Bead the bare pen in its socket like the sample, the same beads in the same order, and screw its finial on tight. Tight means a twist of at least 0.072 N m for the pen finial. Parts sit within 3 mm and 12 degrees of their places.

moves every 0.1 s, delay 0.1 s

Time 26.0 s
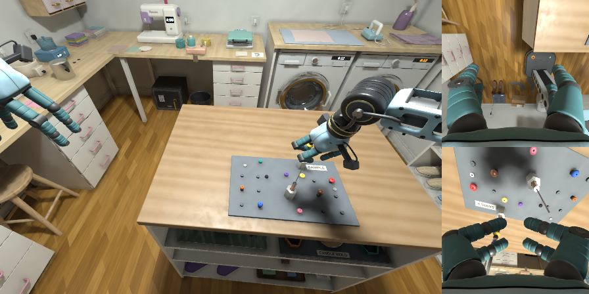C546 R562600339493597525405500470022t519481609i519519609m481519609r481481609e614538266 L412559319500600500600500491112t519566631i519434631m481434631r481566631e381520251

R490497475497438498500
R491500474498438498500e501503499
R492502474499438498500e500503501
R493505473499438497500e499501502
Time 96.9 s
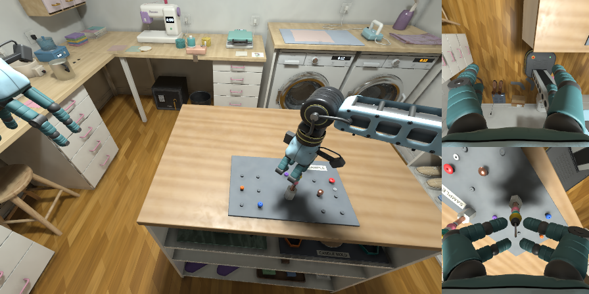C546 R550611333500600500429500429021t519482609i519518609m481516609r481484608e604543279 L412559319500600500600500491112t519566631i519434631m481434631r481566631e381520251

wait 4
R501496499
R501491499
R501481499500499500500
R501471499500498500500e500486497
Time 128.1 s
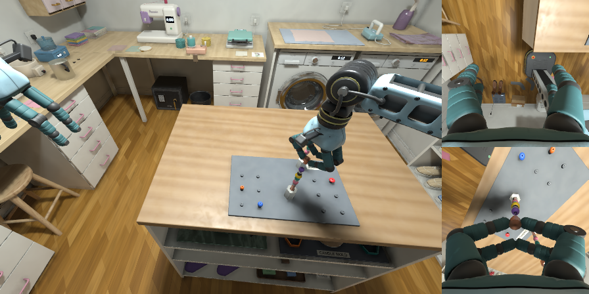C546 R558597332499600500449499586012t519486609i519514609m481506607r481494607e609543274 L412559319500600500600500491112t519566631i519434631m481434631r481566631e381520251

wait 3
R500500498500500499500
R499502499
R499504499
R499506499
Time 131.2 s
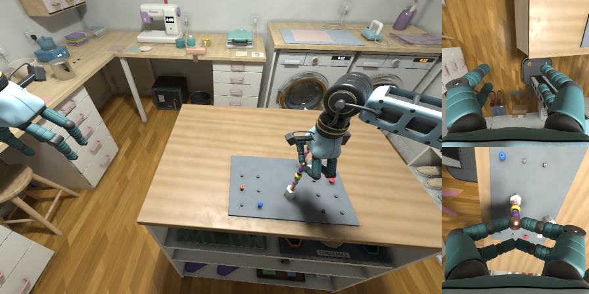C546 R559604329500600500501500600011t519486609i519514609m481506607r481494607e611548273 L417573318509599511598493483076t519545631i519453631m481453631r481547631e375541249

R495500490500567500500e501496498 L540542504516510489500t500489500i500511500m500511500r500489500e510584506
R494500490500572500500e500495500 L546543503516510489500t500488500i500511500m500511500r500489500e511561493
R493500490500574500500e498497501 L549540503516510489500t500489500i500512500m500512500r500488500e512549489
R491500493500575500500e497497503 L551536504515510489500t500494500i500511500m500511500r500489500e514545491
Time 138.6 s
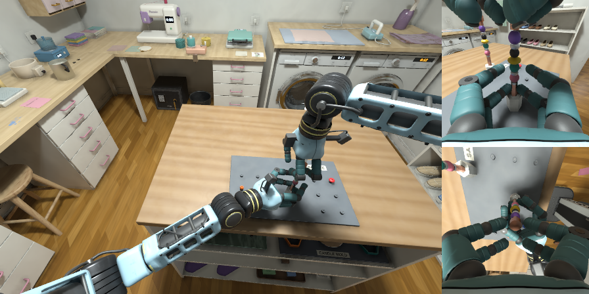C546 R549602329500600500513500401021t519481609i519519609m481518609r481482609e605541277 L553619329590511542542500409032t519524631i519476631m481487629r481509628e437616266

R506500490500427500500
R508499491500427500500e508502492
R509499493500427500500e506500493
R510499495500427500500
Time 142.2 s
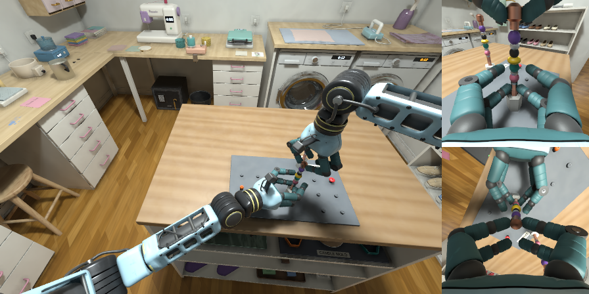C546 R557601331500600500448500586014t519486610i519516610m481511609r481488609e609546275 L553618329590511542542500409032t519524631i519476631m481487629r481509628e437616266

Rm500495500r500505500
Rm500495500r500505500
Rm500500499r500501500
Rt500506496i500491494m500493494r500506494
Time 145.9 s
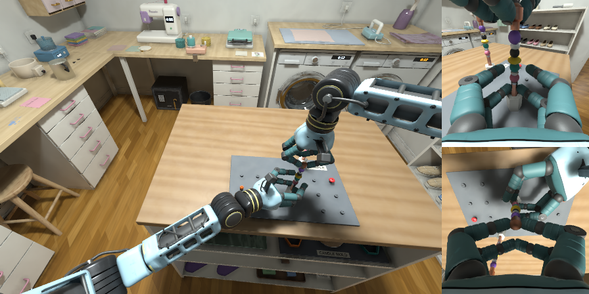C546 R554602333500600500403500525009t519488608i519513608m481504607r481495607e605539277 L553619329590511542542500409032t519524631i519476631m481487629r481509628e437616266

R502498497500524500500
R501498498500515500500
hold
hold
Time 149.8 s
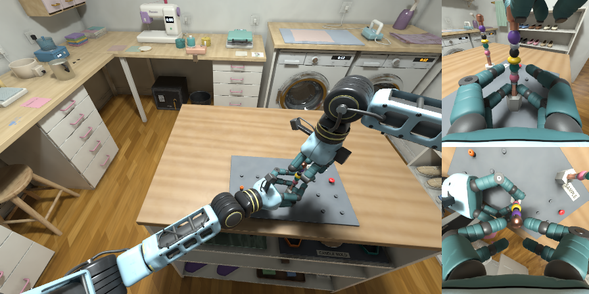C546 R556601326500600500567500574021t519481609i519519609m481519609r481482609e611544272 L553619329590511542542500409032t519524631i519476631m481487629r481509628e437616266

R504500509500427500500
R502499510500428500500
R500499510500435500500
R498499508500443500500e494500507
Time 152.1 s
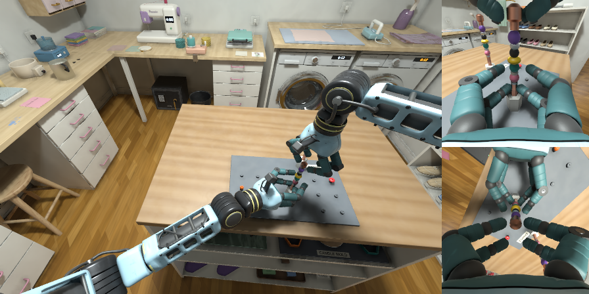C546 R557601332500600500449500586020t519482609i519518609m481518609r481482609e609545275 L553619329590511542542500409032t519524631i519476631m481487629r481509628e437616266

Rt500505500i500495500m500495500
Rt500505500m500495500r500505500
Rt500499500i500500499m500495500r500505500
Ri500500499m500495500
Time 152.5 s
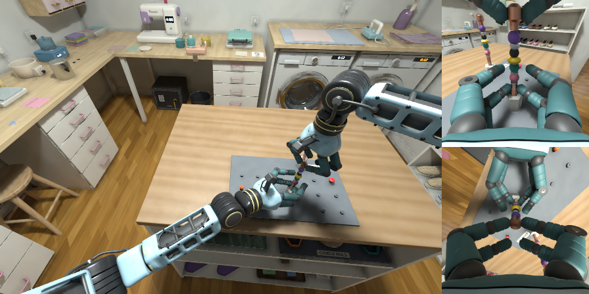C546 R557601332500600500449500586013t519486609i519515610m481512609r481488609e609545275 L553619329590511542542500409032t519524631i519476631m481487629r481509628e437616266

Rm500495500r500505500
Rm500495500r500505500
Rm500495500r500505500
Rt500503499i500496498m500497498r500503498
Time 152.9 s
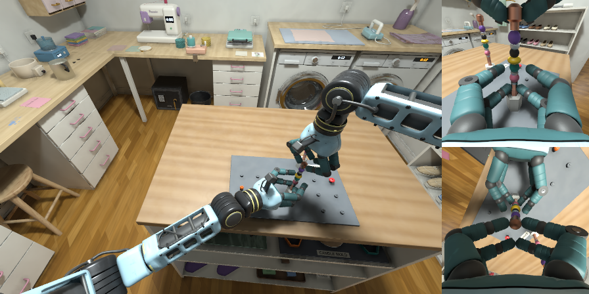C546 R557601332500600500449500586014t519485609i519515609m481507609r481493609e609545275 L553619329590511542542500409032t519524631i519476631m481487629r481509628e437616266

R499499499t500508495i500488492m500491492r500509492
Rt500512490i500482485m500485484r500515484
R499499499500504500500t500512490i500481484m500484484r500516484
R500499497500511500500t500512491i500481484m500484485r500516485
R500498495500523500500i500482485r500515486
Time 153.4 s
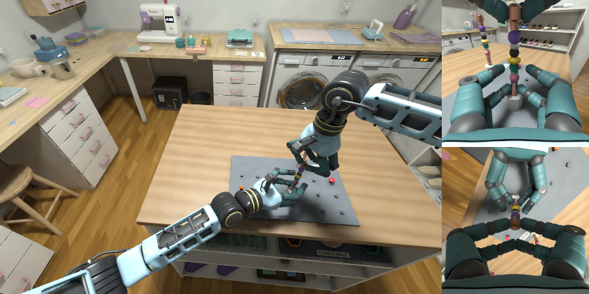C546 R557602331500600500452500588009t519487607i519513608m481505607r481495606e608545275 L553619329590511542542500409032t519524631i519476631m481487629r481509628e437616266

R501498493500535500500
R501498491500548500500
R500498489500559500500
R498498488500568500500e503496496
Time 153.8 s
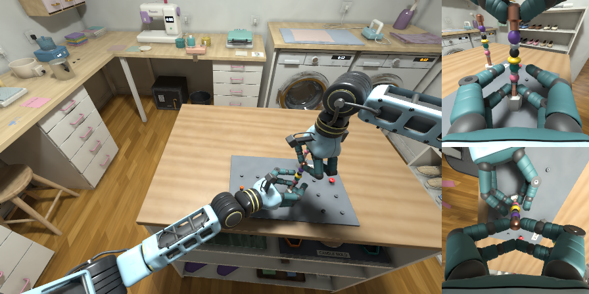C546 R558601329500600500499500600009t519487607i519513608m481505607r481495606e610545273 L553619329590511542542500409032t519524631i519476631m481487629r481509628e437616266

R495498488500572500500
R493498489500574500500
R491498489500574500500
R490498491500575500500
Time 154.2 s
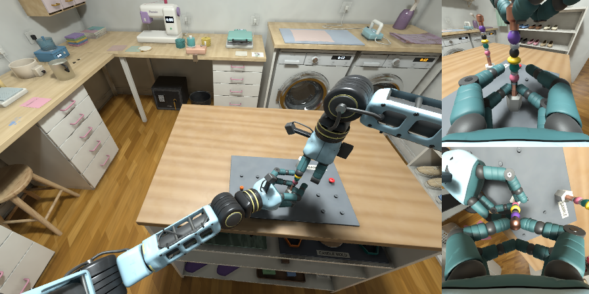C546 R556602326500600500573500569009t519487607i519513608m481505607r481495606e610545272 L553619329590511542542500409032t519524631i519476631m481487629r481509628e437616266

R488498494500575500500e496496504
R487499496500575500500e494495506
R487499499500575500500e493495507
R487498501500574500500e492495508
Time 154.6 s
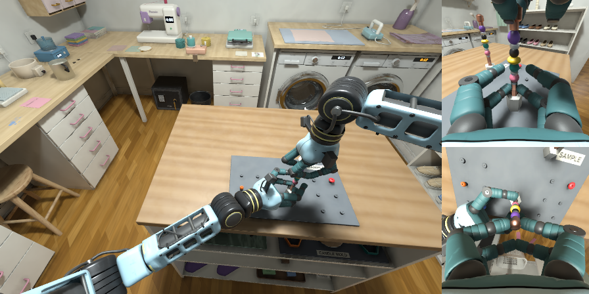C546 R552602325500600499600500490009t519487607i519513608m481505607r481495606e609543274 L553619329590511542542500409032t519524631i519476631m481487629r481509628e437616266

R488498504500574500500e492496508
R489498506501574499500e491496509
R491499508501575499500e491495508
R493499509501575499500
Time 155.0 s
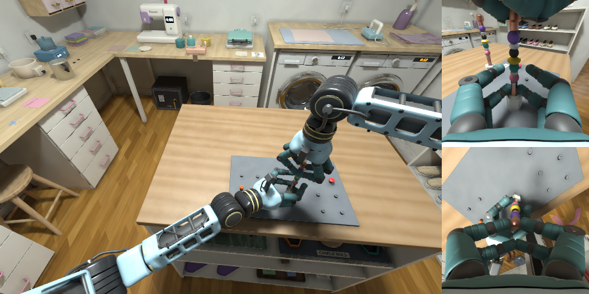C546 R549602327500600500559500419009t519487607i519513608m481505607r481495606e606542276 L553619329590511542542500409032t519524631i519476631m481487629r481509628e437616266

R496498510500575500500
R498498510500575500500
R501498510500575500500
R503498510500574499500
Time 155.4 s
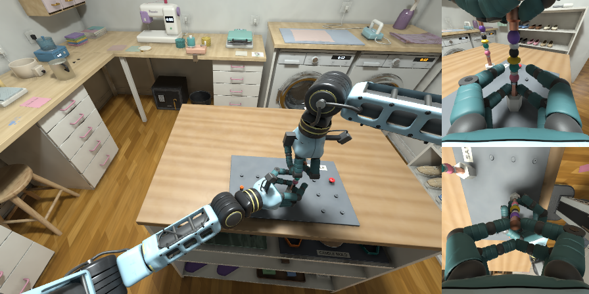C546 R549601330500600499477499403009t519487607i519513608m481505607r481495606e604541278 L553618329590511542542500409032t519524631i519476631m481487629r481509628e437616266

R505498509500574499500e496496503
R507498507501574499500e498495501
R509498505501575499500e500495499
R510499503500572499500e501495498
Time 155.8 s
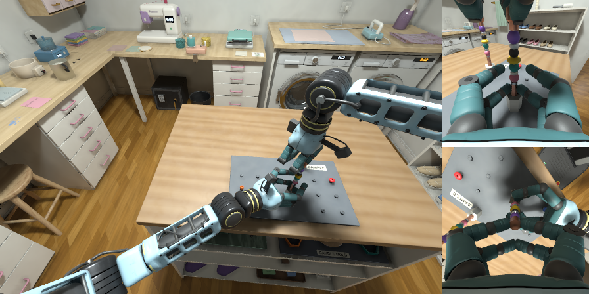C546 R550602333500600500418500443009t519487607i519513608m481505607r481495606e604540279 L553619329590511542542500409032t519524631i519476631m481487629r481509628e437616266

R509499501500566500500e502496497
R508498499500557500500
R507498498500547500500
R505498498500538500500
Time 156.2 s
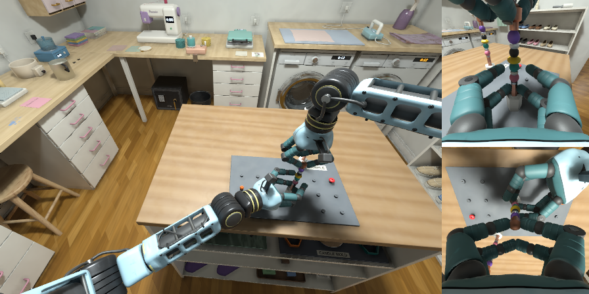C546 R554602334500600500402500520009t519487607i519513608m481505607r481495606e605539277 L553619329590511542542500409032t519524631i519476631m481487629r481509628e437616266

R504499498500529500500
R502498498500519500500
R501498498500510500500
hold
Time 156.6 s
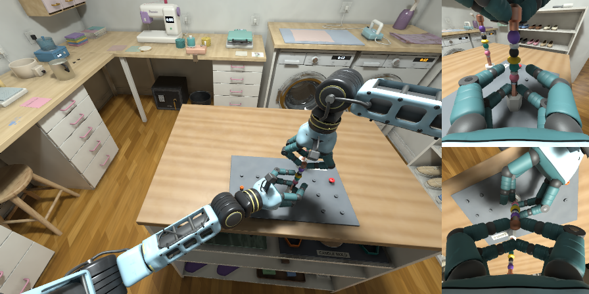C546 R555602334500600500411500545009t519487607i519513608m481505607r481495606e606539276 L553619329590511542542500409032t519524631i519476631m481487629r481509628e437616266

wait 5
Ri500482484
hold
hold
R499497499500499500500t500506497i500490493m500492494r500508494
R499497499500497500500t500501500i500500501m500499500r500499500
R498498500500494500500t500498500i500502500m500502500r500498500
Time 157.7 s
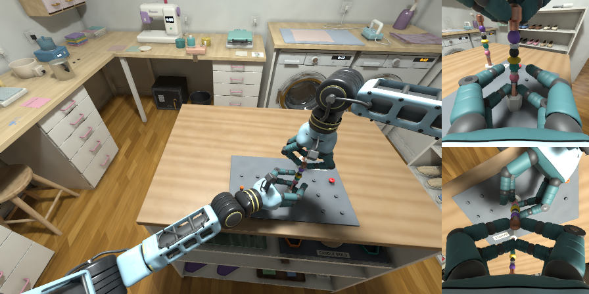C546 R555601333500600500411500545011t519487608i519513609m481505607r481494607e606539276 L553619329590511542542500409032t519524631i519476631m481487629r481509628e437616266

R498498500500490500500t500496499i500504499m500504499r500496499
R496499500500480500500t500494499i500506499m500511500r500490500
R494499500500469499500t500493500i500506499m500511501r500490501
R492500499500454499500t500498501i500502500r500491502
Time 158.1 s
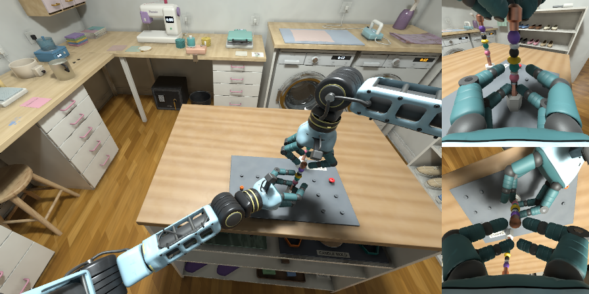C546 R554601334500600500404500527022t519481608i519519608m481514608r481486607e605539277 L553619329590511542542500409032t519524631i519476631m481487629r481509628e437616266

R490500499500441500500m500505501e494501506
R489500497500432500500t500502501i500499501
R488499495500428500500
R489499493500427500500
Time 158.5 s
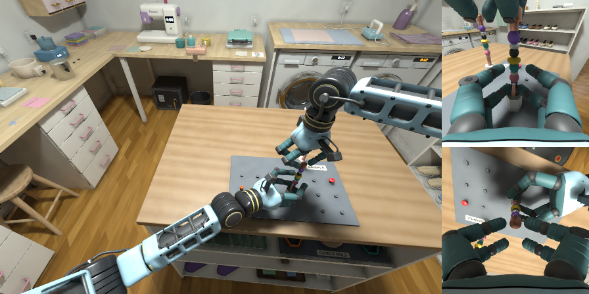C546 R551601334500600500410500457022t519481609i519519609m481518608r481482609e604539278 L553619329590511542542500409032t519524631i519476631m481487629r481509628e437616266

R491499491500427500500
R493500490500428500500
R495500488500428500500e502503499
R497499487500427500500e503500497
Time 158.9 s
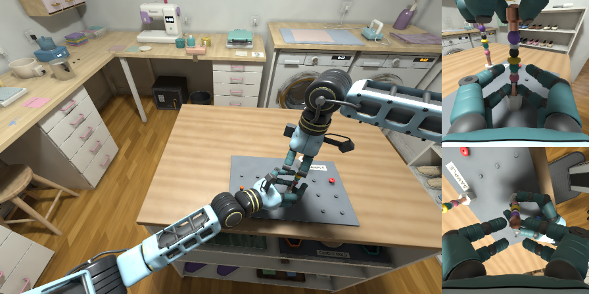C546 R549601331500600500461500408022t519481609i519519609m481518608r481482609e604541278 L553619329590511542542500409032t519524631i519476631m481487629r481509628e437616266

R499499487500427500500
R501499488500427500500
R504499489500427500500
R506500490500427500500
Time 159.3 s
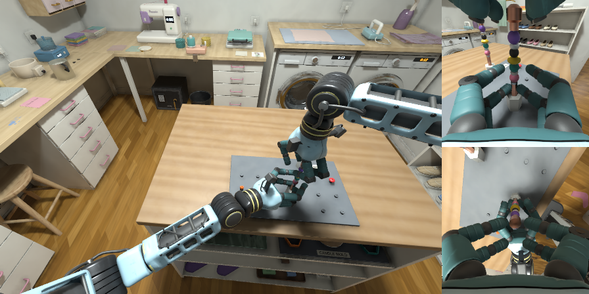C546 R549601327500600500542500409022t519481609i519519609m481518608r481482609e606541277 L553619329590511542542500409032t519524631i519476631m481487629r481509628e437616266

R508500491500427500500
R509500493500427500500e507503493
R510500495500427500500e507502493
R511499497500428500500e505500494
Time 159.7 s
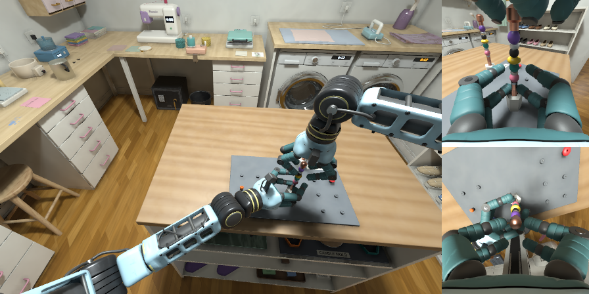C546 R552601325500600500598500480022t519481609i519519609m481518608r481482609e609543274 L553619329590511542542500409032t519524631i519476631m481487629r481509628e437616266

R511499500500428500500
R510499502500427500500
R509499505500427500500
R508500507500427500500
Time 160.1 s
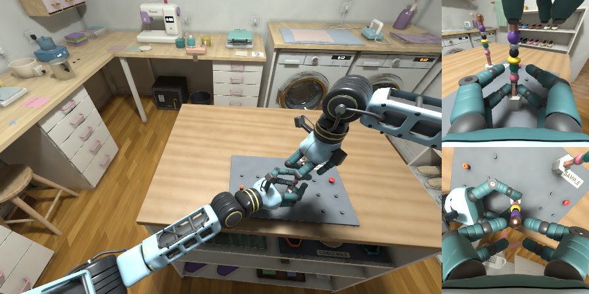C546 R555601325500600500587500550022t519481609i519519609m481518608r481482609e610543272 L553618329590511542542500409032t519524631i519476631m481487629r481509628e437616266

R506500508500427500500
R504500509500427500500e497501504
R502499510500428500500e495500506
R500499509500435500500e494499507
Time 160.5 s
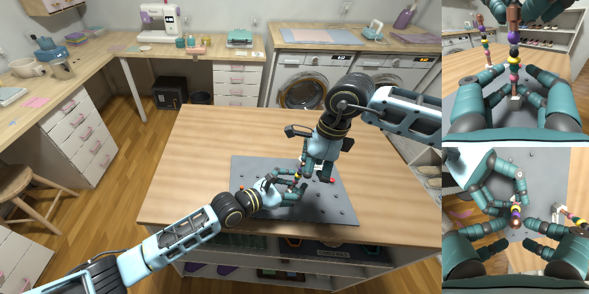C546 R558601329500600499511501599022t519481609i519519609m481518608r481482609e610545273 L553618329590511542542500409032t519524631i519476631m481487629r481509628e437615266

R498499508500443500500
R497499506501456500500
R497500504501467500500
R498500501501480500500
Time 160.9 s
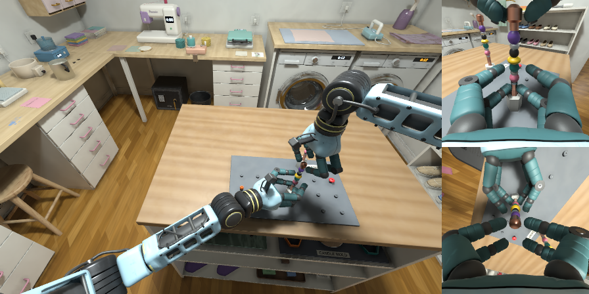C546 R557601331500600500456500590022t519481609i519519609m481518608r481482609e609546275 L553619329590511542542500409032t519524631i519476631m481487629r481509628e437616266

hold
R499499499
hold
hold
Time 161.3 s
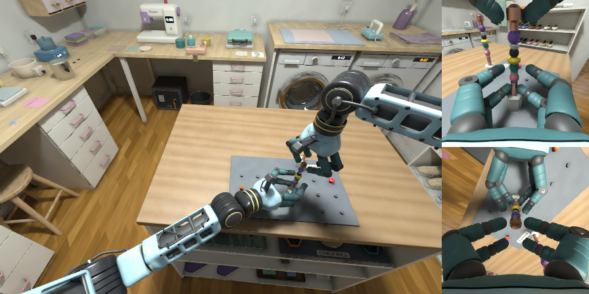C546 R557602332500600500449500586022t519481609i519519609m481518608r481482609e609546275 L553619329590511542542500409032t519524631i519476631m481487629r481509628e437616266

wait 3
R499500499
hold
hold
Rt500505500i500495500m500496501r500505501
hold
Rt500505500i500495500m500495500r500505500
Rt500505500i500495500m500495500r500505500
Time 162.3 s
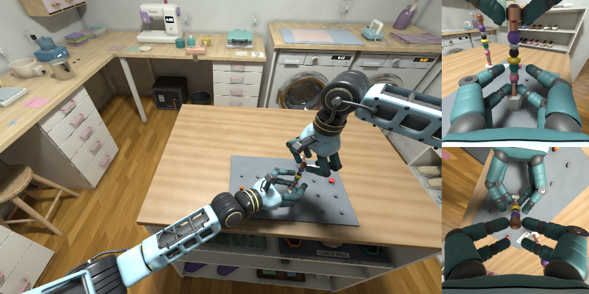C546 R557602332500600500449500586014t519485609i519515609m481515609r481486609e608546275 L553619329590511542542500409032t519524631i519476631m481487629r481509628e437616266

Rt500499500i500500499m500495500r500505500
Rt500499499i500500499m500495500r500505500
Rt500499499m500495500r500505500
Rm500495500r500505500
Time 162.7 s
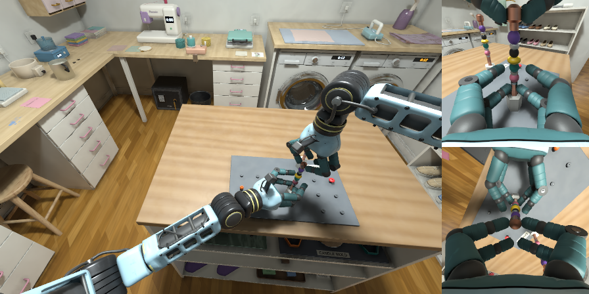C546 R557602332500600500449500586014t519485609i519515609m481510609r481491609e608546275 L553619329590511542542500409032t519524631i519476631m481487629r481509628e437616266

Rm500495500r500505500
Rt500503498i500495497m500497497r500503497
Rt500508494i500488491m500490491r500510490
Rt500512490i500482485m500485484r500516483
R499499498500504500500t500512490i500482484m500484484r500516483
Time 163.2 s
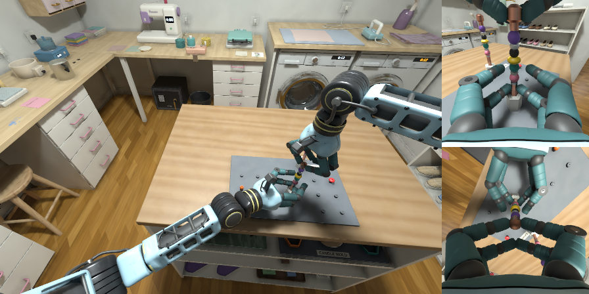C546 R557602332500600500449500586010t519487607i519513608m481505607r481495607e608546275 L553619329590511542542500409032t519524631i519476631m481487629r481509628e437616266

R500498497500511500500t500512491i500482485r500516485
R500498495500523500500m500485486
R501498493500535500500
R500498491500547500500
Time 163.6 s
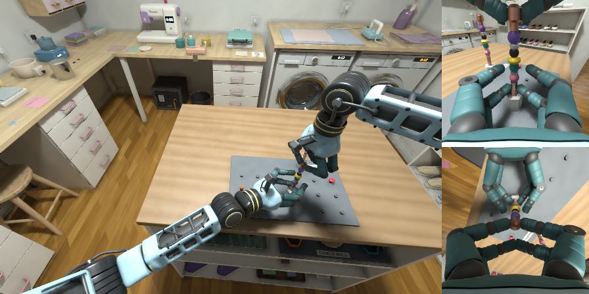C546 R557602331500600500468500595009t519487607i519513608m481505607r481496607e609546274 L553619329590511542542500409032t519524631i519476631m481487629r481509628e437616266

R499498489500559500500e503496496
R498498488500568500500
R495498487500573500500
R493498488500574500500
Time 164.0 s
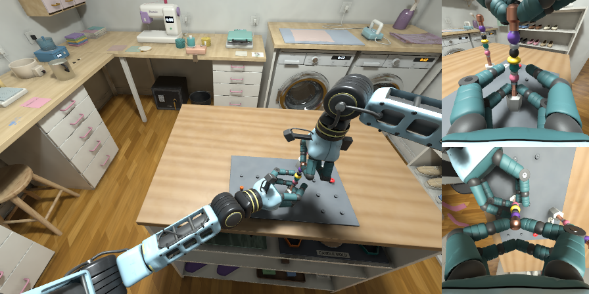C546 R557602328500600500538500592009t519487607i519513608m481505607r481496607e610545272 L553619329590511542542500409032t519524631i519476631m481487629r481509628e437616266

R491498490500574500500
R489498492500575500500e497497503
R488498494500575500500e496495504
R487498496500575500500e494495506
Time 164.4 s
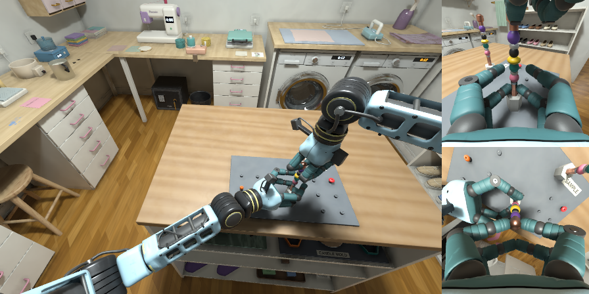C546 R554602325500600500595500532009t519487607i519513608m481505607r481496607e610544273 L553619329590511542542500409032t519524631i519476631m481487629r481509628e437616266

R487498499500574500500e493495507
R487498501500574500500e492495508
R488498504500575500500
R489498506501575499500
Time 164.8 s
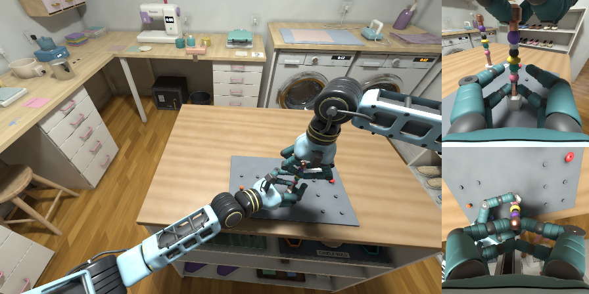C546 R551602325500600499587500450009t519487607i519513608m481505607r481496607e608543275 L553619329590511542542500409032t519524631i519476631m481487629r481509628e437616266

R491499508501575499500
R493498509501574499500
R496498510500574500500e492496507
R498498511500575500500e492494506
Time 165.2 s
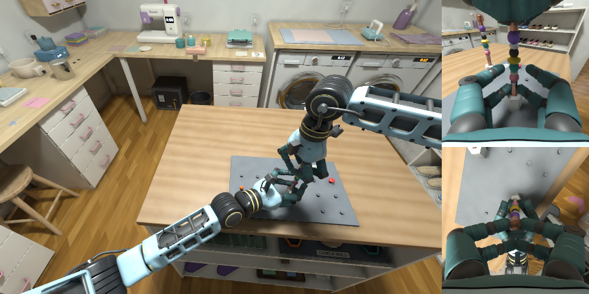C546 R548602328500600499520499402009t519487607i519513608m481505607r481496607e605542278 L553619329590511542542500409032t519524631i519476631m481487629r481509628e437616266

R501498511500575500500
R503499510501575499500
R505498509501574499500
R507498507500574499500
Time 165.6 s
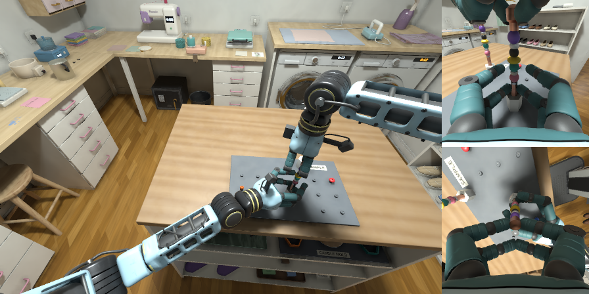C546 R549602332500600500439500421009t519487607i519513608m481505607r481496607e604541279 L553619329590511542542500409032t519524631i519476631m481487629r481509628e437616266

R509498505500574499500e500495499
R510498503500572500500e501495498
R509498501500566499500e502495497
R508498499500557500500e503496496
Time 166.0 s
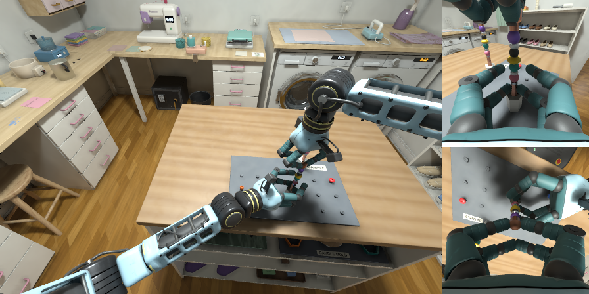C546 R553602334500600500400500490009t519487607i519513608m481505607r481496607e604539278 L553619329590511542542500409032t519524631i519476631m481487629r481509628e437616266

R507498498500548500500
R505498497500538500500
R504499497500529499500
R502498498500519499500
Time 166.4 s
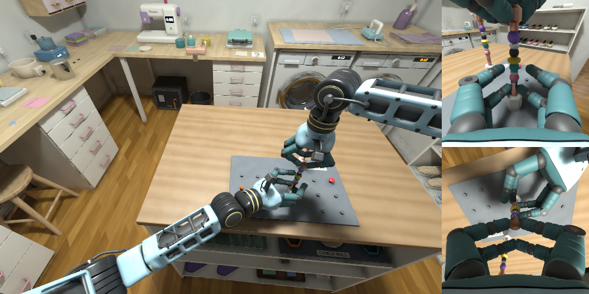C546 R555602334500600500407500538009t519487607i519513608m481505607r481496607e605539277 L553619329590511542542500409032t519524631i519476631m481487629r481509628e437616266

hold
R500498498500504500500
hold
hold
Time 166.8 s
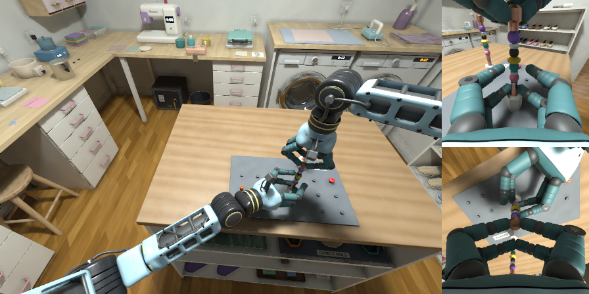C546 R555602333500600500411500546009t519487607i519513608m481505607r481496607e606538276 L553619329590511542542500409032t519524631i519476631m481487629r481509628e437616266

R499499499
Rt500509494i500486489m500488490r500512490
R499498499500498500500t500503498i500495497m500496497r500504497
R499498499500497500500t500499500i500501500m500501500r500499500
R498499499500494500500t500497500i500503500m500503500r500497500
R497499500500490500500t500495499i500505499m500505499r500495499
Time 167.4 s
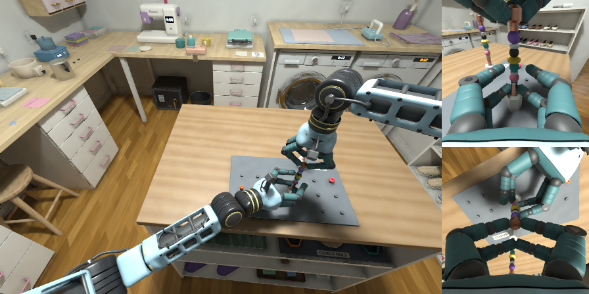C546 R555602334500600500410500543014t519485608i519515609m481507607r481494608e605539276 L553619329590511542542500409032t519524631i519476631m481487629r481509628e437616266

R496499500500480500500t500493500i500506500m500510500r500489500
R494499500500469500500m500510501r500490501
R492500500500453500500t500499502i500501501m500508502r500492502
R490500499500441500500t500502501
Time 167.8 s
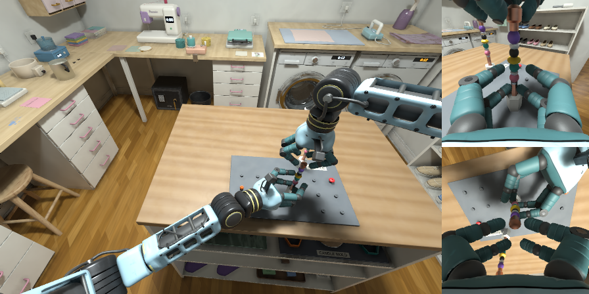C546 R554602334500600500401500514025t519479608i519520608m481517608r481484608e605539277 L553619329590511542542500409032t519524631i519476631m481487629r481509628e437616266

R489500497500432500500
R488499495500429500500r500498500e496501504
R489499493500427500500r500499500
R490499491500427500500
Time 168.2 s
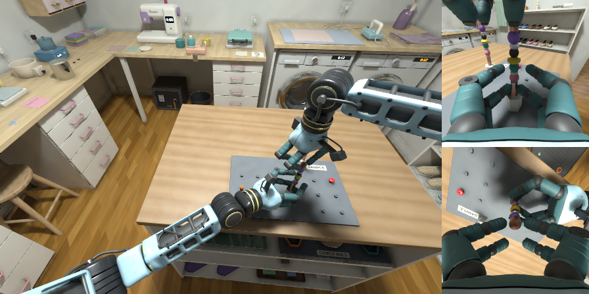C546 R550602333500600500420500439021t519481609i519519609m481518609r481482609e604540279 L553619329590511542542500409032t519524631i519476631m481487629r481509628e437616266

R493499489500427500500
R495500488500428500500
R497499488500427500500
R499499488500427500500e505503496
